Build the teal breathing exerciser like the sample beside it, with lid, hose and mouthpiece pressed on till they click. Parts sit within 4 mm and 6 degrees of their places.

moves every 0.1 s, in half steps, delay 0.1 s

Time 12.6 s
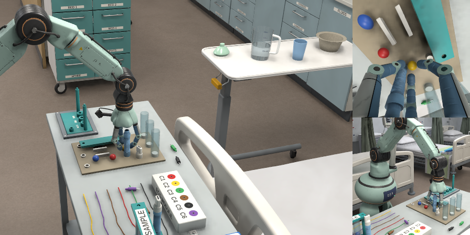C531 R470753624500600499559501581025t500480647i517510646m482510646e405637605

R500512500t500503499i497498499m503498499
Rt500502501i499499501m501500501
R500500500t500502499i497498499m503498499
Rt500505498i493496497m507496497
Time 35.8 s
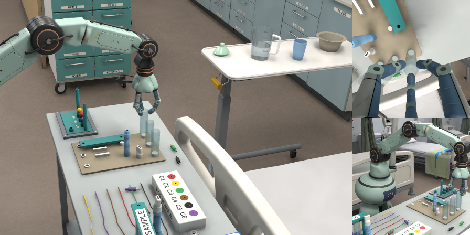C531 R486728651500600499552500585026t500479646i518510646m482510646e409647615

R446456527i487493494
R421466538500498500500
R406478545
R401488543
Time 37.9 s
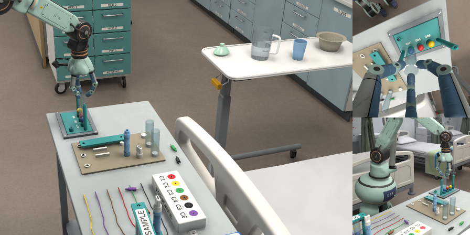C531 R427725666501600500550500587026t500479646i518510646m482510646e375618613

R501528502
R500524500
R500520500t500508497i490495495m510494495
R500512500t500503499i496498499m503498499
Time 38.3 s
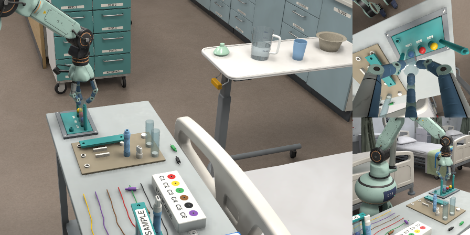C531 R427731666500600499550501587026t500479646i518510646m482510646e377620615

Rt500499500i501500500m499500500
Rt500497500i503501500m497501500
Rt500495500i504502500m497502500
R500500500
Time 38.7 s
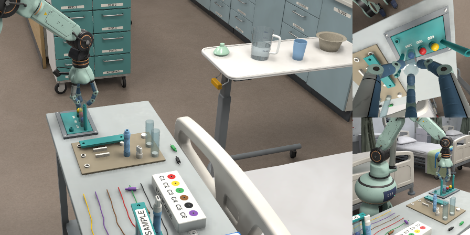C531 R427732666500600499550501587031t500476646i520511647m479511647e377620615

Rt500498500i503502500m498502500
R500498500
R500488500m499501500
R500474500t500496500i503503500m496502500
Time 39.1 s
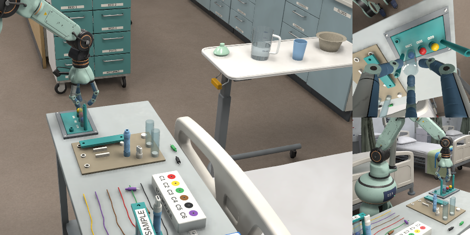C531 R427732666500600499550501587037t500473646i523513647m477513647e377619615

R503460497
R512454492m497502500
R538460483
R566472470
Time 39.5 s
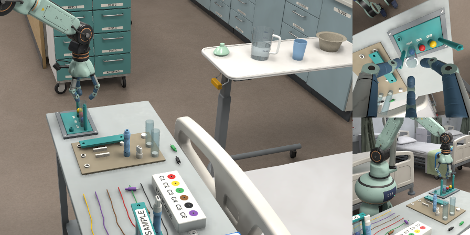C531 R430723664500600499550500587045t500470646i526515647m474515647e376618612

R586484461
R594494455502502499500
R598502454
R599504453
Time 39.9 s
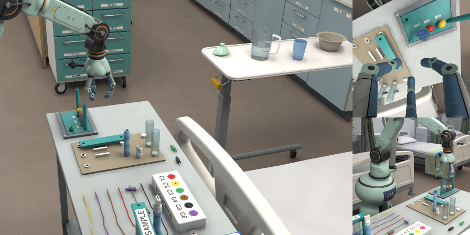C531 R449720656500600500551500586045t500469646i526515647m474515647e385622611

R600508455
R598512455499502498500
R598514454
R598512454
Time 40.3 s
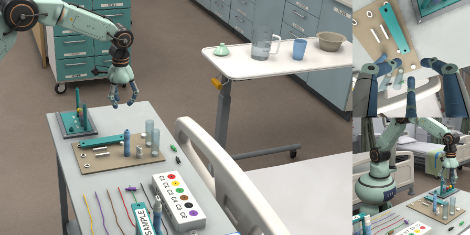C531 R470722645500600500551500586045t500469646i526515647m474515647e398632610

R589512460
R580514464499502498500
R558512474
R535506484
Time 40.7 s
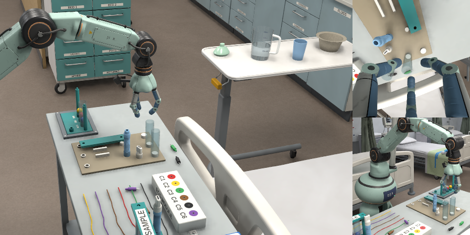C531 R489725636500600500552500585045t500469646i526515647m474515647e410644608

R514502492
hold
hold
R501500502
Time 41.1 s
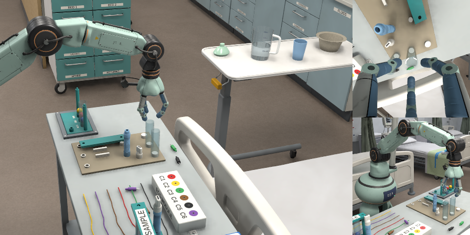C531 R492726635500600500552500585045t500469646i526515647m474515647e411645608

hold
R500502500i500499500m501500500
R500510500t500503499i495497498m505497498
R500518500t500502500i499499500m502499500
R501526502t500503499i495497498m505497498
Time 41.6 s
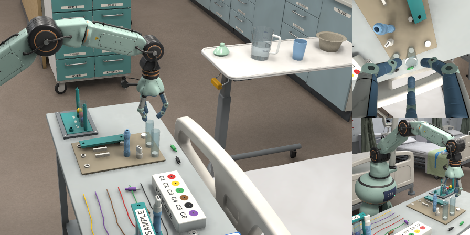C531 R492727635500600500552500585041t500471646i524514646m476514646e411646608

R501528502t500503501i498499501m502499501
R500526500t500503501i497498501m503498501
R500520500t500503501i498499501m502499501
R500510500t500505500i496498500m504498500
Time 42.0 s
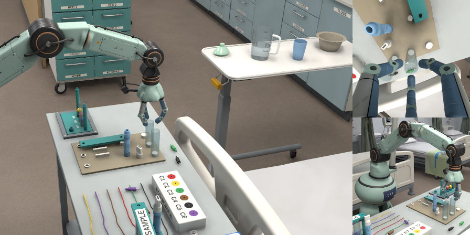C531 R492733635500600500552500585035t500474647i522513647m478513647e412648608

Rt500505500i496497500m505497500
Rt500505500i496498500
Rt500502499i498499499m502499499
R500498500t500505497i493496496m507496496
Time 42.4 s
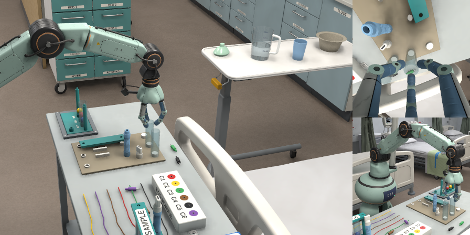C531 R492733635500600500552500585029t500478647i519511647m481511647e412648608

R500488500t500509495i488493493m512493493
R498476501t500511495i486492493m514492493
R493464508500502500500i487493494
R481456517t500510496
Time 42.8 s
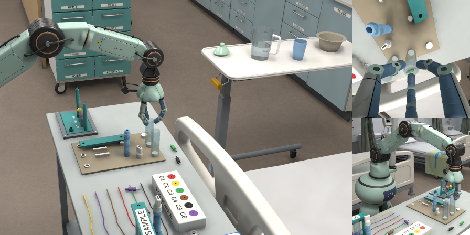C531 R492730635500600500552500585026t500478646i518510646m482511646e411646608

R459460536500504500500i488493495
R439468554500506500500
R427478566500506500500
R421486569
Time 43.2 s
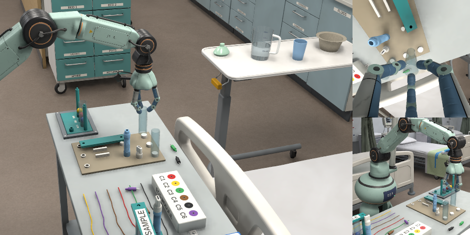C531 R482722645501600500555500583026t500478646i518510646m482511646e402637612

R420492567500504500500
R418494566501506502500
R417496564501506502500
R416498562500506500500
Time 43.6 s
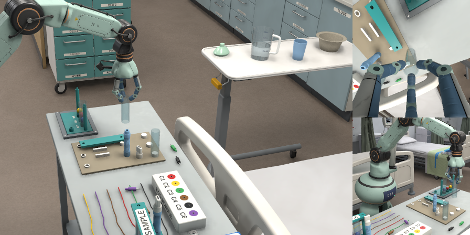C531 R464720660501600500558500581026t500478646i518510646m482511646e392630616

R414500561500506500500
R411500560500506500500
R409502552501506502500
R409502541501504502500
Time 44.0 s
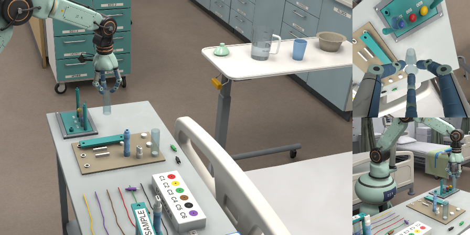C531 R445720673502600499562499578026t500478646i518510646m482511646e382625619

R413500522500504500500
R426500505
R447500493501502502500
R467500491
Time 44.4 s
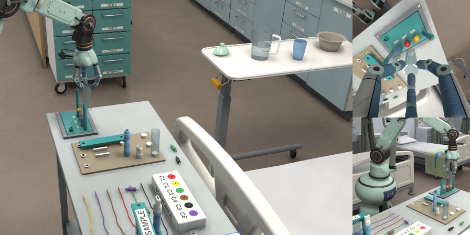C531 R427720677502600499564499577026t500478646i518510646m482511646e374619617

R484500494i488493494m512492494
hold
hold
hold
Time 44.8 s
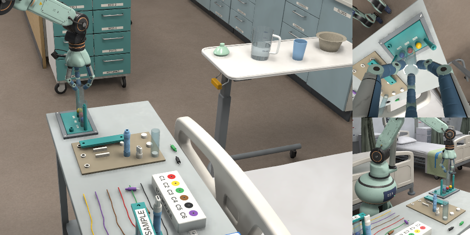C531 R424720676501600500564499576026t500478646i518510646m482510646e373618616

R503510497
R504520494501500502500
R504528494
R503532497
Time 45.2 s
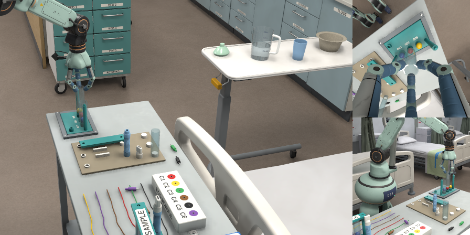C531 R424723675501600500564500576026t500478646i518510646m482510646e375619617

R502532499
R500530500
R500526500
R499520498t500507497i491495495m509494495
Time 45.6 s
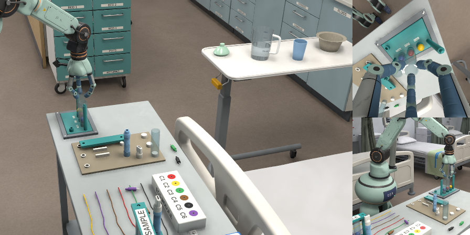C531 R424730675500600500564500576026t500478646i518510646m482510646e377621619

R500512500t500503499i497498499m503498499
R500506500t500499500i501501500m499501500
Rt500497500i503502500m497502500
Rt500496500i503502500m497502500
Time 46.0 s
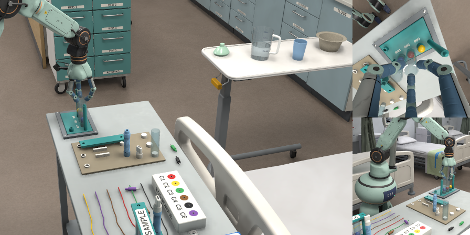C531 R425733675501600500564500576029t500477646i519511646m481511646e377622620

hold
Ri503501500m498501500
R500498500i502501500m498501500
R500486500t500499500i502501500
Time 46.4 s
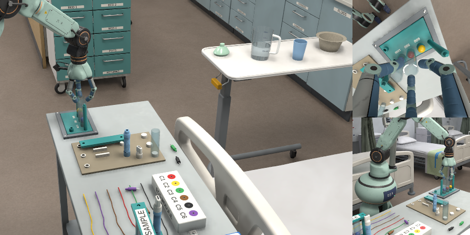C531 R425733675501600500564500576036t500474646i522513646m478513646e377622619

R502472499500498500500t500496500i504502500m496502500
R515456489500494500500
R532446474500490500500
R557452457500488500500
